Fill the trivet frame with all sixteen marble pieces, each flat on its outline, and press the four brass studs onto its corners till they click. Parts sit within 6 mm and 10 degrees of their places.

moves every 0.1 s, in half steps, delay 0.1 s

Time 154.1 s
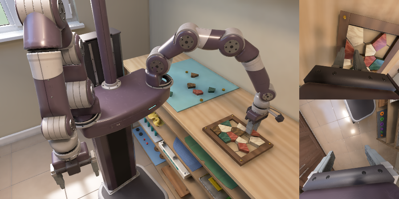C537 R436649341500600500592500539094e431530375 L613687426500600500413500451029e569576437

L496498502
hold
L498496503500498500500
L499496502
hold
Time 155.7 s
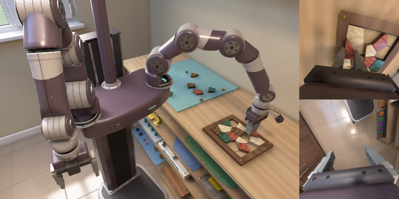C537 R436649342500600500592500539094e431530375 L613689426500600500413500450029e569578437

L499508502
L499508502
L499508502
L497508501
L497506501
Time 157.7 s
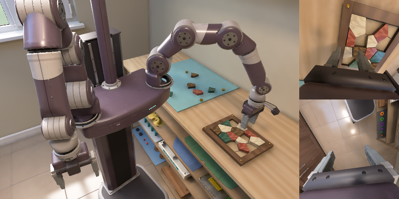C537 R436649341500600500592500539094e431530375 L608681437500600501415501447052e565568444

L435492610502490504500
L428500611503490502500
L421500609503490502500
L417500605504490505500
L414500603504490505500
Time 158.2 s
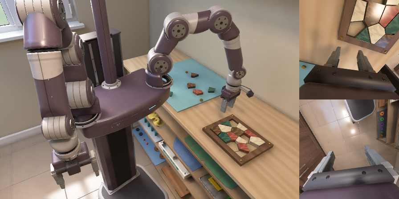C537 R436649342500600500592500539094e431530375 L588680466498600502420500440052e557560461

L412500597505490503500
L408500593505490503500
L406500589505488503500
L405500586504488505500
L403500581504490505500
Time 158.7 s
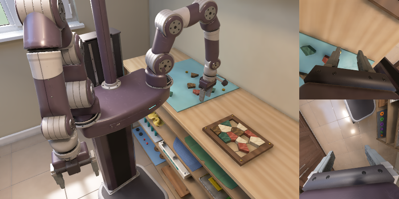C537 R435649342500600500592500539094e431530375 L564680490497600504427500432052e546556477

L404498576504490505500
L402498571504490505500
L401500565504490505500
L404504563504490505500
L406512559504490505500
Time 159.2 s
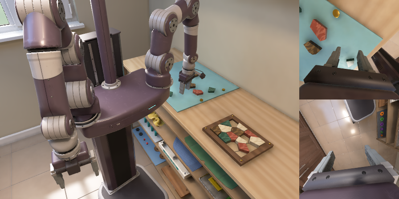C537 R435649342500600500592500539094e431530375 L535681510494600505434500425052e530556491

L420518547504492505500
L439522534504494505500
L463518520
L484512507503498502500
L496506502502498501500
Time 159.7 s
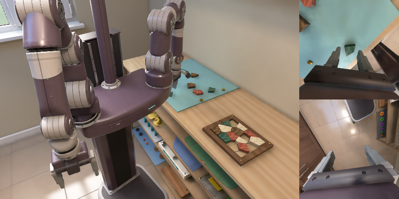C537 R435649342500600500592500539094e431530375 L524686516493600506437500422052e521561495

hold
L500500500
hold
hold
hold
hold
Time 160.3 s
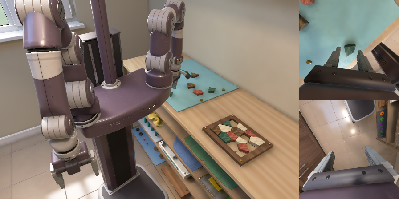C537 R435649342500600500592500539094e431530375 L524687516492599506437500422052e521562495

hold
L501500498
hold
L501498498
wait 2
L501508498
L501516498500498500500
L501520498
L501522498
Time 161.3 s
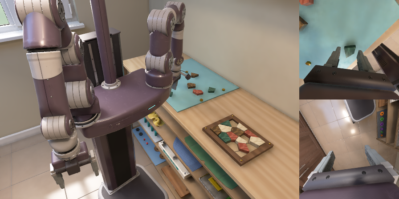C537 R435649342500600500592500539094e431530375 L524689516492599506438500422052e521565495

L499518497
L500512500
L500506500
hold
hold
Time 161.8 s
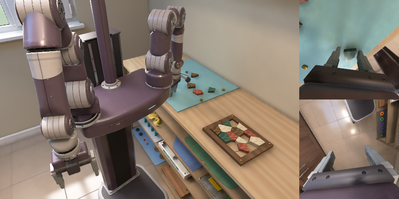C537 R435649342500600500592500539094e431530375 L524693516492599506438500422052e522568496

hold
L501498498500500500480
hold
hold
L498500499
L498500499502500501494
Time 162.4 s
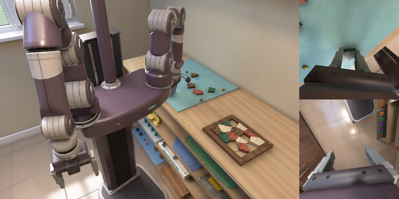C537 R435649342500600500592500539094e431530375 L525693516492599506438500422036e522568496

hold
L500498500
L500494500
L500488500
L499480497
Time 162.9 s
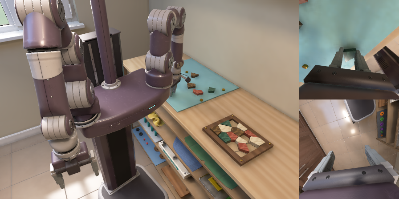C537 R435649342500600500592500539094e431530375 L524692516492599507438500422036e521567495

L499474497
L499474497
L500482500
L500492500
L500496500
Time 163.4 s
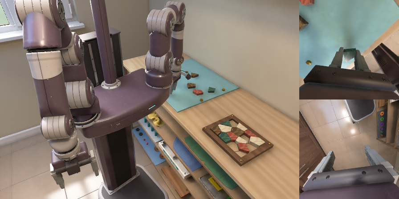C537 R435649342500600500592500539094e431530375 L524687516492599507438500422036e521563494

hold
hold
hold
L509492496500506500500
L524484491500514500500
L548478484498526499500
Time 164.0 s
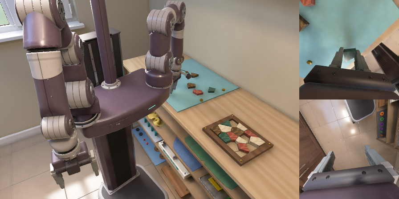C537 R435649342500600500592500539094e431530375 L526686515492599507436500424036e522561493

L569474475498538499500
L583476464498548499500
L589482457498550499500
L590492448498552499500
L590498439498552499500
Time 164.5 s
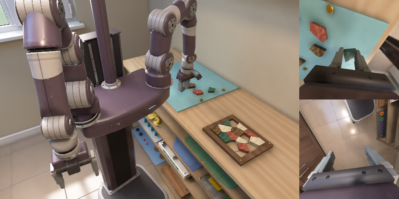C537 R435649342500600500592500539094e431530375 L546680507494599510411500454036e535556485

L588500430498552499500
Re499500502 L584500426498552499500e559498458
L581498419498552496500
L577500413497552498500
L572500403498552499500
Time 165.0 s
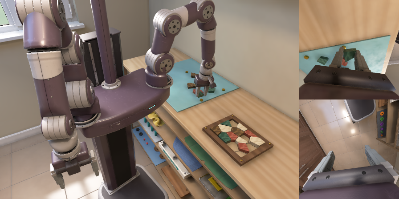C537 R436649342500600500592500539094e431530375 L569680488500599511400500501036e550556471

L566500397498552499500
L560498391497552498500
L554498386497552498500
L544500382498552499500
L538500377497554501500
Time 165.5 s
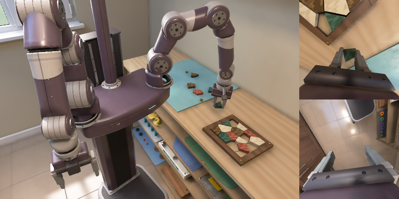C537 R436649342500600500592500539094e431530375 L586680460505599510412500547036e558558452

L531498373497552501500
L522498368497552501500
L512500366498552499500
L502502368496552500500
L494508365496552500500
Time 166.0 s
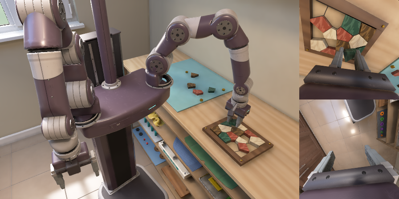C537 R436649342500600500592500539094e431530375 L593680426509599507444499583036e559560431

L487514370497550501500
L482520391497542501500
L481524420497532501500
L488520456498518499500
L495514485
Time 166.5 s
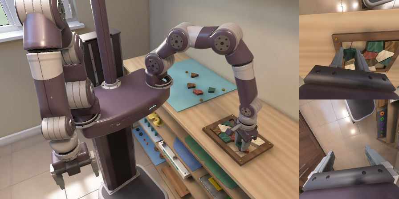C537 R436649341500600500592500539094e431530375 L590685398510599503479499598036e556567416

L497508498498502499500
hold
hold
hold
hold
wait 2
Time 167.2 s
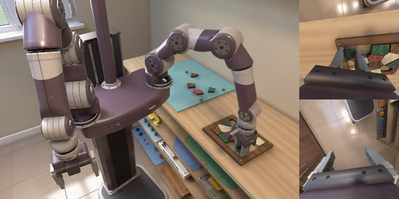C537 R435649341500600500592500539094e431530375 L590687397510599502480500598036e556568415

L498498503
hold
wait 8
L498502503
L498506503
L499508502
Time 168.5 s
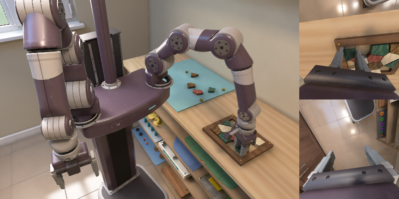C537 R435649341500600500592500539094e431530375 L590688397510599502480500598036e557569415

L497508501
L497510501
L499510502
L499510502
L497508501
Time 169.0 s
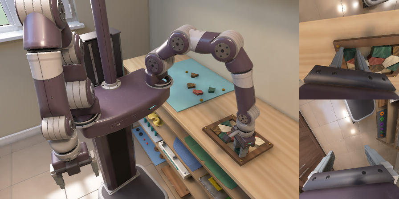C537 R435649341500600500592500539094e431530375 L590691397510599502480500598036e557571415

L498508499500500500500
hold
hold
hold
L497498501500500500514
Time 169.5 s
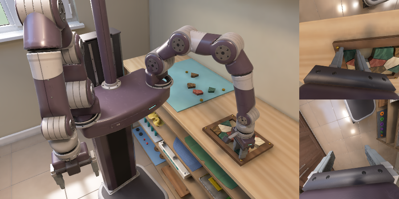C537 R436649341500600500592500539094e431530375 L590692397510599502480500598036e558572414

L497498501500500500505
hold
hold
L499494502
L498484503
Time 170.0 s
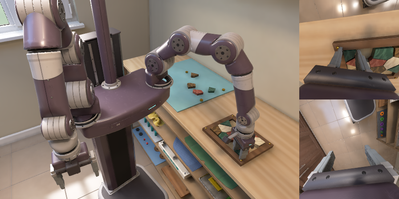C537 R436649341500600500592500539094e431530375 L590692397510599502480500598041e558572414

L499470506500500500522
L499456518
L498450540499502502500
L498456572499504502500
Re499500502 L500470601501506503500e515458559
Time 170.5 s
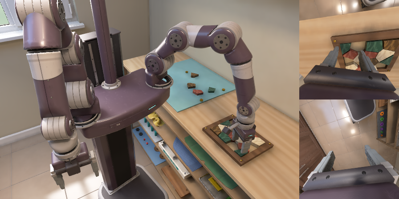C537 R435649341500600500592500539094e431530375 L590682405510599501482501598063e556562422

L501486616500506504500
L502496621500506504500
L500500625502506504500
L499500624502506504500
L499500624501506503500
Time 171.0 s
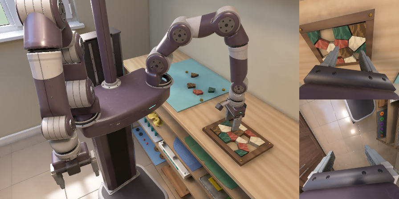C537 R436649342500600500592500539094e431530375 L590680437507600500488501599063e562557442

L500498625501506503500
L499498626502506504500
L499498626502506504500
L500498625502506501500
L500500625502506501500
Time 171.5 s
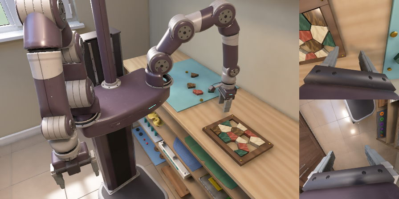C537 R436649342500600500592500539094e431530375 L590680470504600499493501600063e562557466

L499500626502506504500
L499498626502506504500
L500498625503506502500
L499502624503506502500
L500508622502506504500
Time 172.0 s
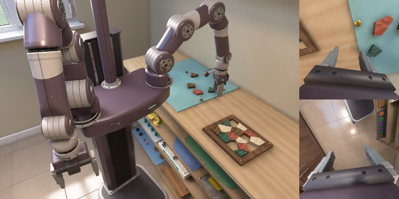C537 R436649342500600500592500539094e431530375 L589680504502600499499501600063e559561487

L499516615502506504500
L500522597503504502500
L500522569503502502500
L498518536
L500512512503502499500
